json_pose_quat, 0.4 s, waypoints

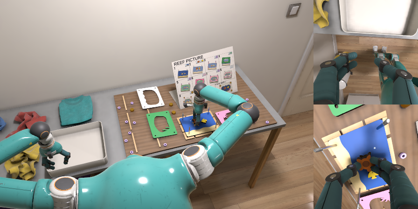R 469 -429 65, 2 1 -100, 95 -30 1, 20, tips 0 -18 146, 12 17 147, -12 19 147. L 306 308 185, 0 0 -100, 0 -100 0, 38, tips 0 28 145, 12 -27 147, -12 -27 147. Base. Camera -429 10 1174, 69 -16 -71, -26 -96 -4
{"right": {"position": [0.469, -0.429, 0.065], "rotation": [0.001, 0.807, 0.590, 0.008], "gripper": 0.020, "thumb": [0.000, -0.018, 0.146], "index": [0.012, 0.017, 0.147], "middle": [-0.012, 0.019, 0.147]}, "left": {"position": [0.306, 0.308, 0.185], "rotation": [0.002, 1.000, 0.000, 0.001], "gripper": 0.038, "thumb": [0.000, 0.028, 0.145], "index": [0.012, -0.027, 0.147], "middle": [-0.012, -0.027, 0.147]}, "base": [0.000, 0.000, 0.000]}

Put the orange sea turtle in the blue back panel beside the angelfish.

{"right": {"position": [0.471, -0.431, 0.055], "rotation": [0.019, 0.805, 0.593, 0.004], "gripper": 0.005, "thumb": [0.000, -0.014, 0.145], "index": [0.012, 0.014, 0.146], "middle": [-0.012, 0.016, 0.146]}, "left": {"index": [0.012, -0.027, 0.146], "middle": [-0.012, -0.027, 0.146]}}
